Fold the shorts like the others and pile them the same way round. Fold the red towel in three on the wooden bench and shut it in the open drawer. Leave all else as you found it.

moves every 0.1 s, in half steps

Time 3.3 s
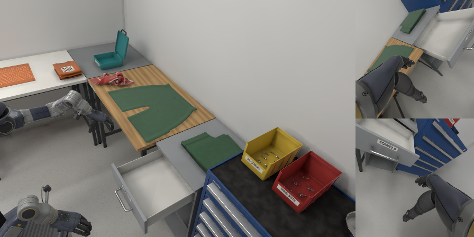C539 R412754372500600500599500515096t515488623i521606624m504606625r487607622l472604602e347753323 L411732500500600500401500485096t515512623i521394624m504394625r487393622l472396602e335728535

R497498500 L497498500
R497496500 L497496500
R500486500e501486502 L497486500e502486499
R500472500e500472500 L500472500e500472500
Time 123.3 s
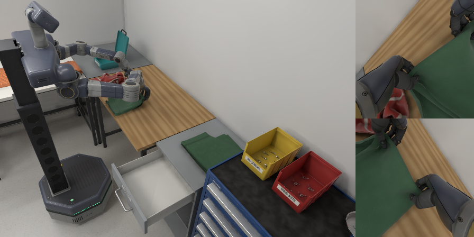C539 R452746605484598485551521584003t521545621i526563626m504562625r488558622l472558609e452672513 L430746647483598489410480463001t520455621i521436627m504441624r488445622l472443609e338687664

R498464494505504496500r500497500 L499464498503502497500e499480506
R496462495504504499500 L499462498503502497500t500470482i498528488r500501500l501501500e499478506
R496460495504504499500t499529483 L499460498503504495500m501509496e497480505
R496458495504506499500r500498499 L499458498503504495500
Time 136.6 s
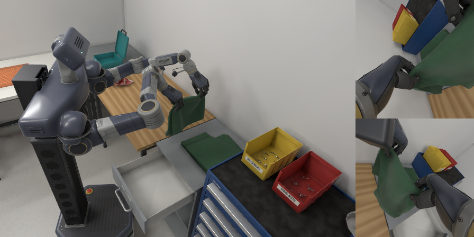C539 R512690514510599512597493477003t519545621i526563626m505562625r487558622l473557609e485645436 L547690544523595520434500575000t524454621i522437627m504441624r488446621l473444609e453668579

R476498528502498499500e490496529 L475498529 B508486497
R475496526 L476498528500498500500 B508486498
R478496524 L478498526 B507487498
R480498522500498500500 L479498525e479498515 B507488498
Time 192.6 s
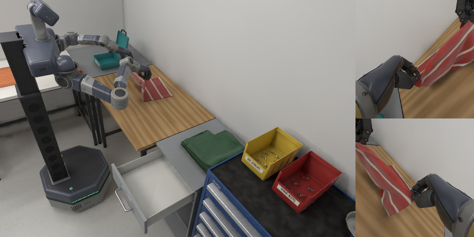C539 R457713617515597519560476576000t515547621i522559626m504556625r488551622l472553609e438682509 L422713669524597507407525474000t517453622i523441627m504445625r488451622l472449609e315682692

R463536474495500504500 L461534475498502507500
R462534477495498504500 L463536474498502507500
R464534475495498504500 L463534474498502507500e482512497
R463534474495498504500t505530482 L463534474498502507500e482510497
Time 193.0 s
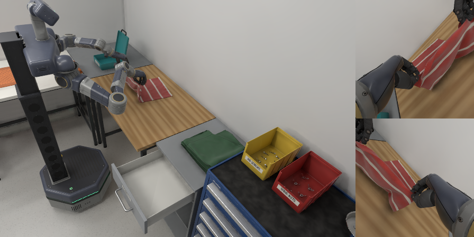C539 R449720612512598516560480578000t515547621i522559626m504556625r488551622l472553609e436687505 L414721663519598505405520475000t517453622i523441627m504446625r488451622l472449609e310686691

R463534474493498504500 L464534475499502506500e482514497
R462534477493498504500 L463534474499502506500e485516494
R464534475495498504500i497475489 L461534475498502507500
R463534474495498504500 L463532474498502507500
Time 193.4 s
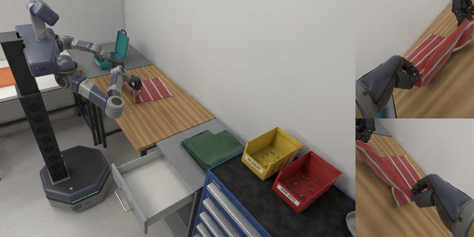C539 R441728606509599512559485579000t516548621i523559626m504556625r488551622l472553609e433690501 L406728658515599504404515476000t517453622i523441627m504446625r488451622l472449609e306689690

R463532474495498504500e489510483 L463532474498502507500
R462532477495498504500 L464532475499502506500
R462532477495498504500 L464532475499502506500
R464530475495498504500 L464532475498502507500
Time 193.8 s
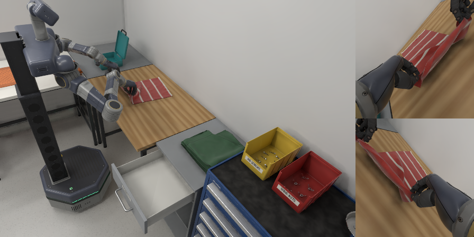C539 R433735601506599509558489581000t516547621i524559626m504556625r488551622l472553609e430694498 L398736653511599503403511477000t517453622i523441627m504446625r488451622l472449609e301694688

R464530475495498504500 L464532475498500507500e481512495
R464530475494498502500 L464530475498502507500e482510494
R464530475494500502500 L464530475499502506500e481512493
R464530478494498505500 L464530475499502506500e482512491
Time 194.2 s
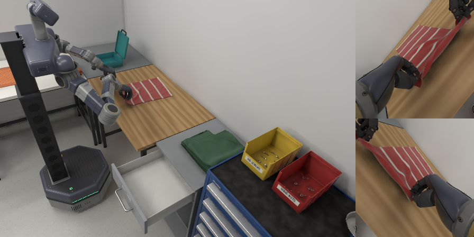C539 R427741596505600506558492581000t516547621i524559626m504556625r488551622l472553609e427697495 L391742648507600502403507478000t517453622i523441627m504446625r488451622l472449609e297697686

R465530477494498505500 L464528475498502507500e482512491
R464528475495498504500 L464528475498502507500e482512491
R464528475495498504500 L464528475499502506500e482512491
R464528475495498504500 L464528475499502506500e484510493
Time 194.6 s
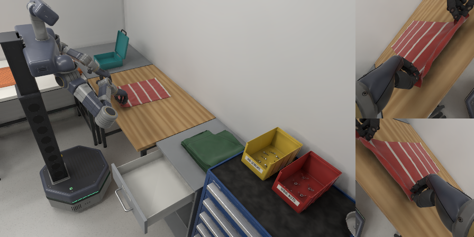C539 R418749591501600502556498583000t516547621i524559626m504556625r488551622l472553609e423700492 L382749642502600501402502479000t517453622i523441627m504446625r488451622l472449609e293699684

R466524479494498502500 L468524477499500506500e488508495
R478514487 L480514485498500504500
hold
L497500500
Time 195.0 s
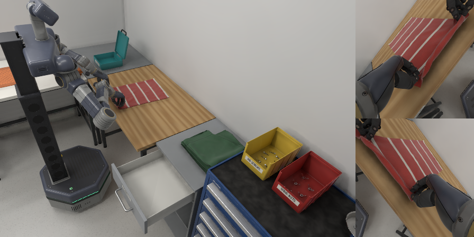C539 R414751588500600500556500583000t516547621i524559626m504556625r488551622l472553609e421701490 L379752640500600500402500479000t517453622i523441627m504446625r488451622l472449609e291700683

hold
hold
hold
R504492502500502500500 L505490503
R511484507498502501500 L512482508
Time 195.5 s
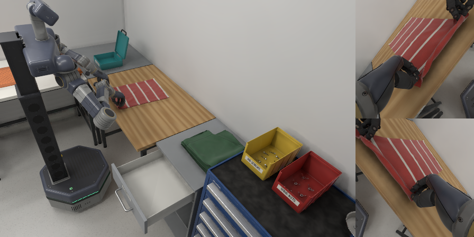C539 R415751589500600500556500583000t516547621i524559626m504556625r488551622l472553609e422701491 L379751640500600500402500479000t517453622i523441627m504446625r488451622l472449609e291700684

R515478508497502503500 L519478510500500503500
R516476510 L520474512
R518474509498502501500 L522472513500498503500
R519472510497504503500e523480518 L522470513500498503500
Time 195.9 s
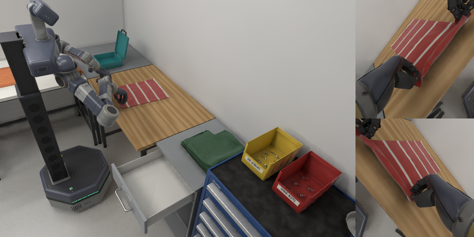C539 R419746591499600498557503582000t516547621i524559626m504556625r488551622l472553609e425699494 L384746643498600500402498479000t517453622i523441627m504446625r488451622l472449609e296697686

R520472512497504503500e524478519 L526468515498498504500
R522472513497504503500 L527468517498500504500
R524472514497504503500 L528470518501500504500
R524472514497504503500 L528472518501498504500
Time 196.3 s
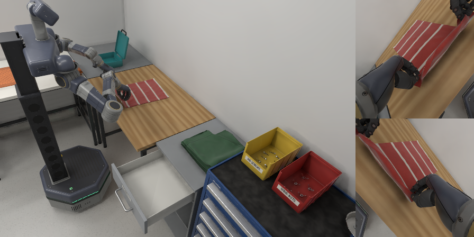C539 R424740594496600496560506580000t516547621i524559626m504556625r488551622l472553609e430694498 L390739647494600499403494478000t517453622i523441627m504446625r488451622l472449609e304693689

R526474515497504503500 L530472517498498504500
R526478515497504503500 L531474518498498504500
R526482515497504503500 L532480520e534476506
R527486517497504503500 L532484520500498503500
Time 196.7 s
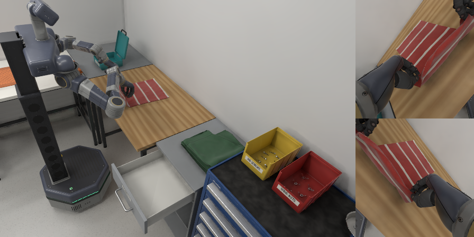C539 R430735597494600493562509578000t516547621i524559626m504556625r488551622l472553609e434691503 L397734651491600498403491477000t517453622i523441627m504446625r488451622l472449609e311688690

R527490517497504503500 L532488520498498504500
R528494515497504503500e511488519 L532494520499500506500
R528500515497504503500e511486522 L532500520499500506500
R528504515497504503500 L534504521498498504500
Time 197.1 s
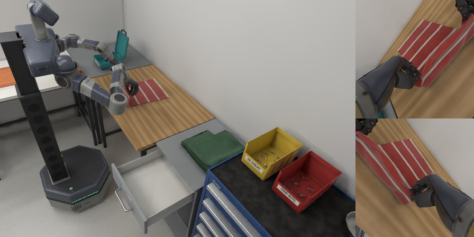C539 R436734601491599491564513576000t516547621i524559626m504556625r488551622l472553609e436689508 L404733655487599497404487477000t517453622i523441627m504446625r488451622l472449609e317686691

R527510517497504503500 L534510521498498504500
R527514517497504503500 L532516520500498503500
R527518514497504503500 L531520518500498503500
R526522515497504503500 L531524518500498503500
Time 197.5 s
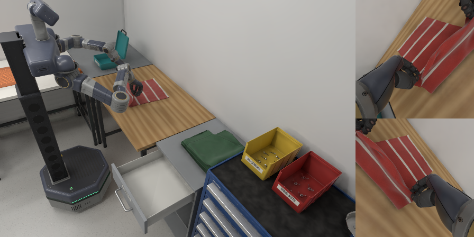C539 R442737605488599488566516573000t516547621i524559626m504556625r488551622l472553609e437689512 L412736660484599496405483475000t517453622i523441627m504446625r488451622l472449609e323687690

R524524514497504503500 L531526518501498504500
R523526515496504501500 L529530520499498506500e530500493
R524528514496504501500 L527530517
R523530512497504503500 L525530518500500503500
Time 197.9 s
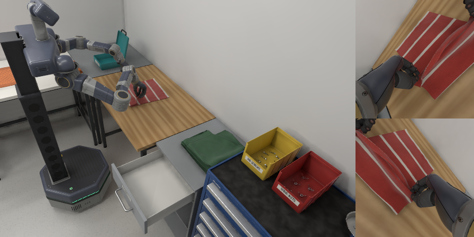C539 R448743608486598486568520571000t516547621i524559626m504556625r488551622l472553609e438691517 L419743664480598495405480474000t517453622i523441627m504446625r488451622l472449609e329687688

R520528512498504501500 L524532516500500503500
R517528512498504501500e502504522 L523530515500498503500
R519526510 L522528513
R518524509498502501500 L520528512500500503500
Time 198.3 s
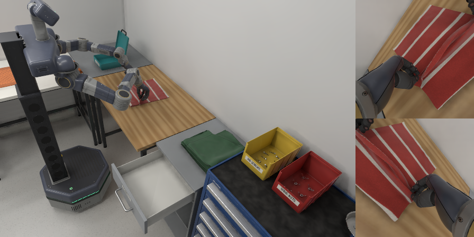C539 R452750611484597485569522569000t516547621i524559626m504556625r488551622l472553609e438692521 L424749668478597494406477474000t517454622i523441627m504446625r488451622l472449609e334690686

R514522507498502501500 L517524512
R511518507498502501500 L513520510500498500500
R505510503 L507510505500498500500
L501502502
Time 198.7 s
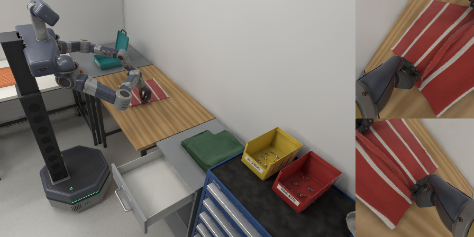C539 R455754612482597483570524567000t516547621i524559626m504556625r488551622l472553609e438694524 L427754669477597493407476473000t517454622i523441627m504446625r488451622l472449609e338692684

R499500498
hold
hold
R500496500
Rt503521488i496481492m500492496r500502500l500502500 L500498500t502478488i497520491m501508496r500498500l500498500
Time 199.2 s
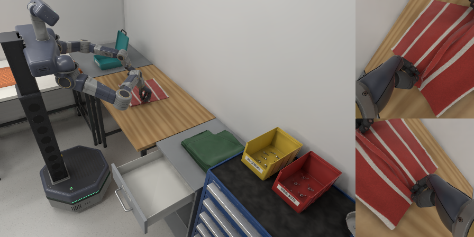C539 R455754612483597484570524568000t516547621i524559626m504556625r488551622l472553609e438694524 L427754670477597493407476473000t517454622i523441627m504446625r488451622l472449609e338692684

R503496500t500501499i497493497m500499499r500507500l499507500 L501498502t500498498i497508496m500499499r500492500l498492500
R504496502t499489503i497500499m500503500r500508500l500508500 L503498500t498510502i497501498m500496500l500492500
R505496503t500481503i498506499m501509500r500509499l500511500 L504496502t497518503i497494499m500490500r500490500l500490500
R505496503t499485503i498501499m501505500r500504500l501504500 L504496502t498515503i498498499m500494500r500494500l501494500
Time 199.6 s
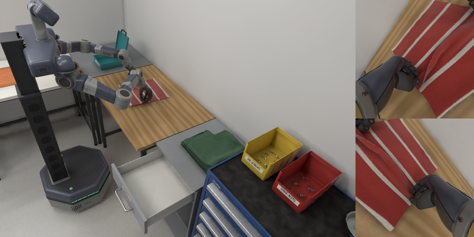C539 R456753613482597484570524567007t515538624i521560625m504560625r488559621l472561609e438694524 L428754670477597494407476473006t515462623i521441625m504441625r488442622l472440609e339692683

R505496503t500485501i500508500m500509500r500510500l500509500 L504496502t499515501i499491500m500490500r500490500l501491500
R508496504t500496500i500503500m500503500r500505500l501504500 L507496502t500504500i500497500m500497500r500494500l501495500
R509496505502502499500t500496499i501505500m500505500r500507500l500506500 L508496504500500497500t501504500i500495500m500495500r500493500l500493500
R512496505502504496500i500503500l500504500 L511496504502498496500i501497500
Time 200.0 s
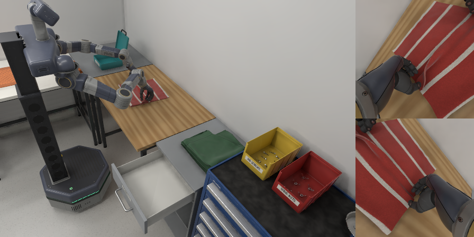C539 R458753614483597484570524567025t515526624i521566625m504567625r488567621l472568609e438693526 L430753671477597494407476473025t514474624i521434625m504433625r488433622l473432609e340691683

R515496508503502495500t500498500l500503500 L514496507503498495500i500497500e510494497
R519496510505502496500i500502500m500502500r500502500l500502500 L519496510502498493500t500501500m500499500r500498500l500498500e512494495
R523498512505502496500m500501500r500501500 L522498513501498494500r500499500
R526498515503504495500t500499500i500501500m500501500r500501500l500501500 L523498512501498494500t500501500i500499500m500499500r500499500
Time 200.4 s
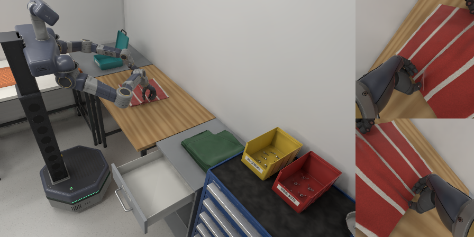C539 R464752617486598487572519566030t515524624i521569625m504569625r488570622l472572609e438693527 L435753674481598494406481471029t515475624i521431625m504431625r487430622l472428609e342690682

R526496515503504495500 L526496512502498493500
R526494515505502496500t500499500i500501500m500501500r500501500l500501500 L526494515503498495500t500501500i500499500m500499500r500499500l500499500
R526494515505502496500e504492517 L526494515503498495500t500501500
R526494515503504495500 L526492512502498493500
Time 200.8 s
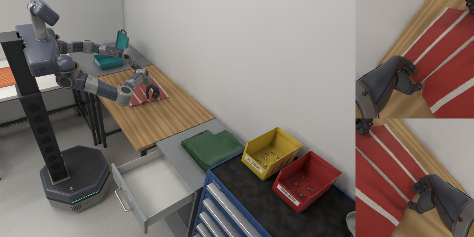C539 R470752620489599490575515565032t515524624i521570625m504570625r488571622l472573609e439692530 L441752677485599496406485470031t515476624i521430625m504430625r487429622l472427609e345690680

R524490516503504495500 L523488512503498495500
R523482518503502495500 L523482512505500496500
R523476515501502494500 L523476512505500496500
R524472516501502494500 L523472512505498496500e524480491
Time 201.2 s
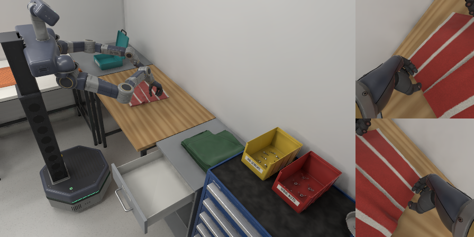C539 R476748624492599491576512564032t515524624i521570625m504570625r488571622l472573609e439690534 L447748680488599498406489469031t515476624i521430625m504430625r487429622l472427609e349689679

R524474516502504493500 L524474514505498496500e525480489
R524482516502504493500 L526482515505498496500e525486487
R525490518501502494500 L526490512
R527496519499500496500 L527494514503500497500
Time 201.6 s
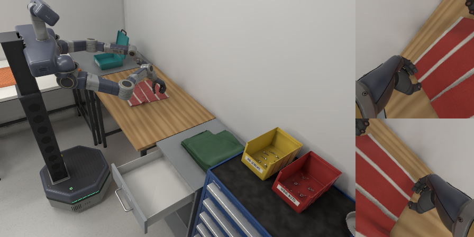C539 R482745629496600492578508562032t515524624i521570625m504570625r488571622l472573609e440688539 L453745683490600501406491467031t515476624i521430625m504430625r487429622l472427609e354685676

R525498518499500496500 L527498514505500496500
R525498518502502496500 L527500514
R527498519502502496500 L527500514503498497500
R528500518 L528500515503498497500
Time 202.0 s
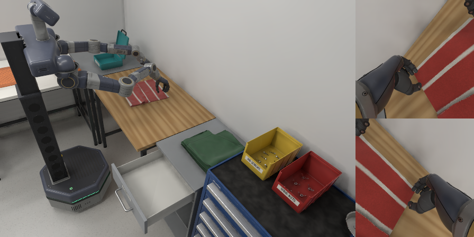C539 R488745633498600492578506562032t515524624i521570625m504570625r488571622l472573609e439687546 L460745687492600503406493467031t515476624i521430625m504430625r487429622l472427609e360685671

R528500521501500494500 L531500516505500496500
R528500521 L531500516
R528500521501500494500 L530500514503498497500
R528502518 L523500512505498496500
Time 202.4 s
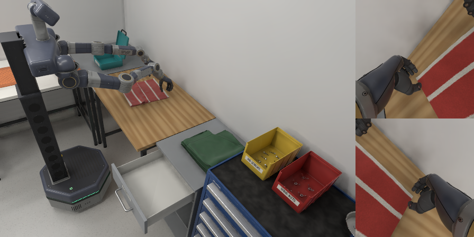C539 R494745637501600492579504562032t515524624i521570625m504570625r488571622l472573609e436686555 L467746690493600505406495466032t515476624i521430625m504430625r487429622l472427609e370683661

R515500511 L509500505
R503498503
hold
hold
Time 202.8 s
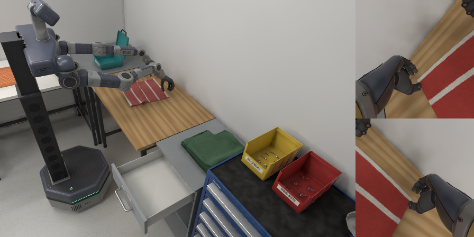C539 R497745639501600492579504562032t515524624i521570625m504570625r488571622l472573609e435686559 L469746691495600506406497466032t515476624i521430625m504430625r487429622l472427609e373682656

hold
hold
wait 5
R499514498500502500500t500499500i500501500m500501500r500501500l500501500 L492510496t500501500i500499500m500499500r500499500l500499500
R502526499500504500500 L490512498
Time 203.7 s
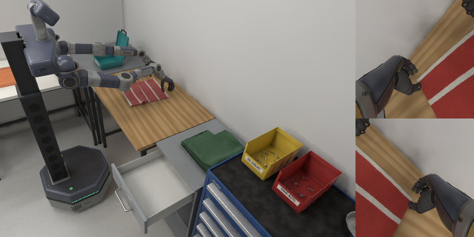C539 R497748639501600492579504561033t515523624i521571625m504571625r488571622l472573609e435686559 L469748691494600506406497466032t515477624i521430625m504429625r487429622l472427609e373683655

R502520499500504500500 Li500499500m500499500
R499504498502502499500t500499500 Lt500501500
hold
hold
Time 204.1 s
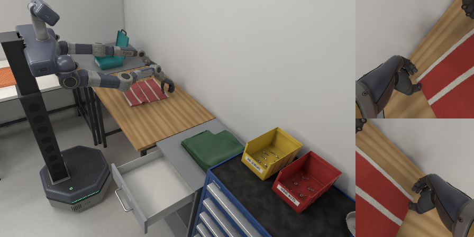C539 R497750639501600493580503560034t515522624i521571625m504571625r488572622l472573609e434687560 L469748692495600506406497466034t515478624i521429625m504429625r487428622l472426609e373683655

hold
hold
hold
R494496499
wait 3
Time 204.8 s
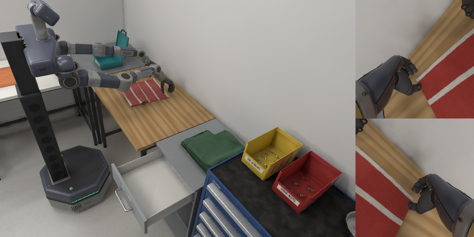C539 R497749639501600493580503560034t515522624i521571625m504571625r488572622l472573609e434687560 L468748692495600506406497466034t515478624i521429625m504429625r487428622l472426609e373683655

B502500500
B509500500
L495498497 B520500500
L499502498499498498500 B527500500
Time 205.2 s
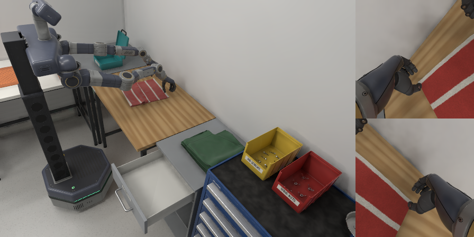C539 R501749642502600493580503560034t515522624i521571625m504571625r488572622l472573609e437687562 L472747694495600506406498466034t515478624i521429625m504429625r487428622l472426609e376683657

B526501500
L497502500500500500500 B516501500
L489492496
hold
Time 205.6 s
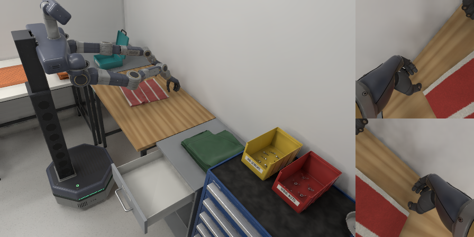C539 R507750646501600493580504560034t515522624i521571625m504571625r488572622l472573609e444687566 L479749699495600506406497465034t515478624i521429625m504429625r487428622l472426609e382684663

hold
hold
hold
hold
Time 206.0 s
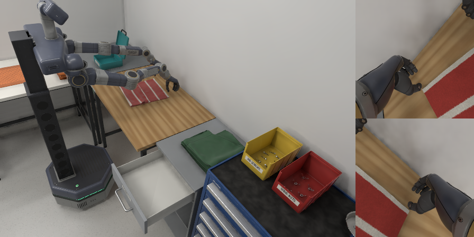C539 R506750645501600493580503560034t515522624i521571625m504571625r488572622l472573609e443687566 L478748698495600506406497465034t515478624i521429625m504429625r487428622l472426609e381684663

hold
hold
hold
hold
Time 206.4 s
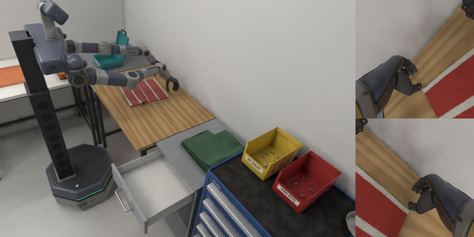C539 R506749645501600493580503560034t515522624i521571625m504571625r488572622l472573609e443687566 L478748698495600506406498465034t515478624i521429625m504429625r487428622l472426609e381684663

R489502491500502500500 L486500493
R479504484 L477502485499498498500
R476506481501504502500 L472506485
R477508482501504502500 L474510485497498500500
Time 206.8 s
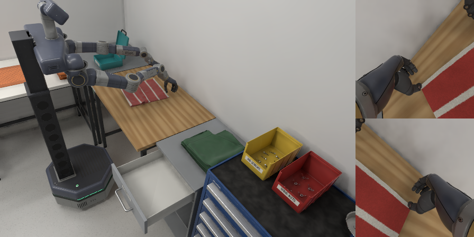C539 R503751643501600493581503558034t515522624i521571625m504571625r488572622l472573609e445689561 L474749696496600505407498464034t515478624i521429625m504429625r487428622l472426609e375686671

R480510483500504500500 L478514487
R483514486500504500500 L480516488498498501500
R484516487 L483518488
R485516489501502502500 L485518492
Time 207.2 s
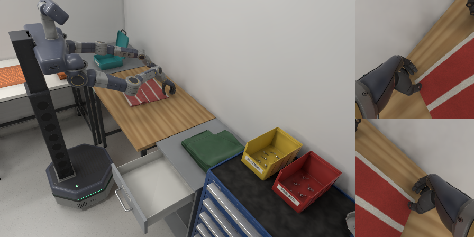C539 R499754640501600493583503556034t515522624i521571625m504571625r488572622l472573609e445691556 L471753693495600504407497463034t515478624i521429625m504429625r487428622l472426609e371689674

R489514491 L489516493
R493514495 L491516495499498498500
R496512498 L495514497
R497510500 L496512498500500500500
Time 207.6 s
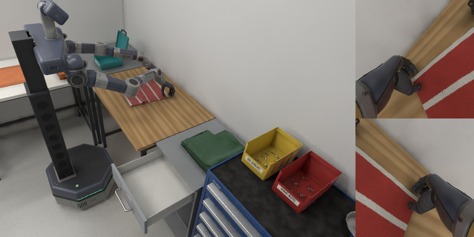C539 R499757639500600494583503556034t515522624i521571625m504571625r488572622l472573609e445693555 L469757693496600504407497462034t515478624i521429625m504429625r487428622l472426609e369691675

R499506498 L497508497
R497502497t500501500r500498500l500498500 L497504500t500499500i500499500r500502500l500502500
R495502497t501505499i500498500m500499500r500494500l500495500 L496502498t501495499i500502500m500501500r500506500l500505500
Rt500503500i500497500m500497500r500497500l500497500 Lt500497500m500503500r500503500l500503500
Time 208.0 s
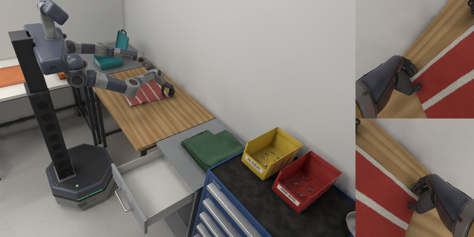C539 R498758639500600494583503556032t515524624i521570625m504571625r488568622l472570609e445694555 L469758693495600504407497463032t515476624i521429625m504429625r487432622l472430609e370692674

Rt501505500m500498500r500496500l501497500 L493500498t501494499m500501500r500503500l500503500
R496502498t501514497i500493499m500496499l501498500 Lt501484496i500508498m500504499r500502500l500502500
R495502497t502525492i500488497m500494498r500497500l500497500 L494500499498500501500t503472491i500514497m500507498r500503500l500503500
Rt504531488i499484495m500491497r500497500l500497500 L496500498t504468487i499518495m500510497
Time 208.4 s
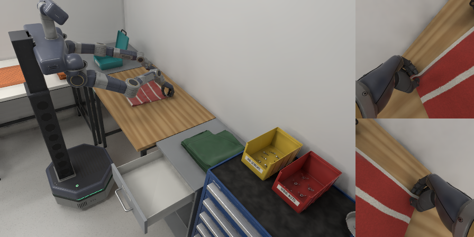C539 R498758639500600494583503556007t516541620i521561624m504565624r488565622l472567609e445694555 L469758693495600503407496463004t516457619i521439623m504435624r487435622l472432609e369692675

R496500495498500501500t503523491i499487496m500492498r500497500l500496500 L495500497i499515495m500509497r500503500l500504500
Rt501511496m500494499r500496500l500496500 L495498497501500502500t502487494i499512496m500506499r500505500l500505500
R495496497t501504499i500492498r500496500l500496500 L493498498t501492497i500511497r500505500
Rt500500501i500493499m500498501r500496500l500496500 L495498497t501494498r500504500l501504500
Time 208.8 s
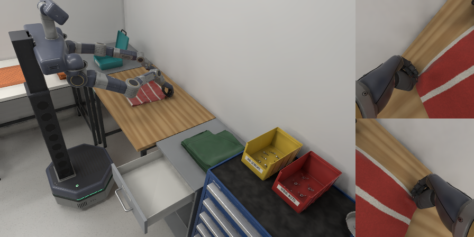C539 R497758638499600493583504556000t517551617i521558624m504558622r488561622l472563609e445694554 L468758692494600504407496463000t517451618i521439624m504441623r487440622l472437609e369692675

R496498498498500501500t499483507i501505502m500505503r500498500l500498500 L495498497498500501500t501494499r500503500l501503500
R496498498t499489506i500502501m500503502r500498500l500498500 L495500497t500495499i500510497m501503500r500503500l500503500
R495500497t500498502i500499499m500500501r500498500l500498500 L493500498
R495500497498500501500t501512496i500494498m500496499 L493500498500500503500t501492496i499513496m500505499r500502500l500502500
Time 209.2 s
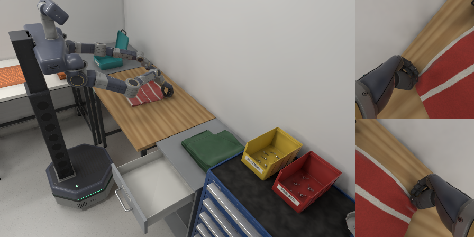C539 R497758638499600492583505556002t516543622i521559624m504560625r488558622l472560609e445694554 L467758692493600503407495463000t517451619i521439625m504441624r487443622l472441609e369692675

Rt502517493i500491497m500494498r500498500 Lt501491496r500502500l500502500
R496498498500500503500t502517492i499491497m500495498l500499500 L496500498500500503500t501487494i499515495m500506498
R496498498500500503500t503519489i499488495m500494497l500499500 Lt502483491i499517493m501507497
R496498498497502503500t504521488i499485494m500494498r500499500 L493500498498500504500t503479489i499519493m501508497r500501500l500501500
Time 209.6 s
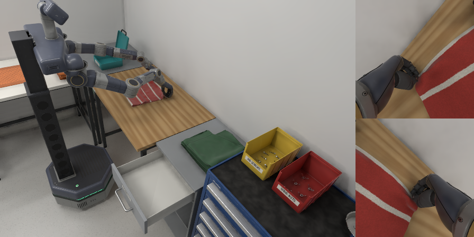C539 R496758638497600492583508555000t515552619i521558624m504555623r488556622l472558609e445694555 L467758692491600503407493463000t517451619i521440625m504444624r487445622l472442609e369691675

R496498498497502503500t505522487i499483493m500494498l500499500 Lt503477486i499521491m501508496r500502500l500502500
R496500498498500504500t505522487i499482493m501494498r500499500l500499500 L495500497498498504500t503476485i499522491m500509496
R497500497t505522486i499481492m501493497r500498500l500498500 Li497521491r500502500l500502500
Rt505522486r500498500l500498500 Lt503480487i494514493m501509496r500502500
